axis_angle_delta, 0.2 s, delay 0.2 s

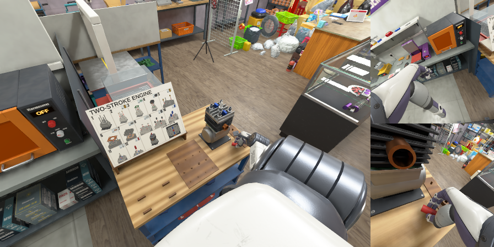R 310 -674 30, 23 12 -97, 48 -88 0, 14, tips 15 33 124, 24 62 125, 6 62 125, -10 42 56, -22 42 51. L 395 466 514, 0 -17 -98, -100 -1 0, 96, tips 15 12 123, 21 -106 124, 4 -106 125, -13 -107 122, -28 -104 102. Base. Head -44 47. Camera 107 -55 824, 49 -48 -73, -70 -72 0

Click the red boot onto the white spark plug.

right position: 0.0 0.0 1.2; gripper: 0.0; thumb: 0.1 1.1 -0.3; index: 0.0 -0.4 -0.1; middle: 0.0 -0.6 -0.3; ring: 0.0 0.1 -0.1; little: 0.1 0.0 0.0
base: 0.0 0.0 0.0
